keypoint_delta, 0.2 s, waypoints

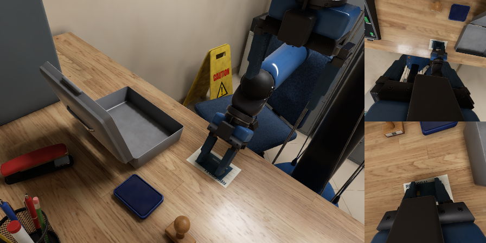R 111 514 411, -41 80 -43, -73 0 68, 48. L 171 213 333, 0 100 0, -73 0 69, 94. Camera 533, 5 67 74, 100 -7 0

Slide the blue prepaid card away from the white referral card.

R499500498499501502500501503 L498501499501500500501500500
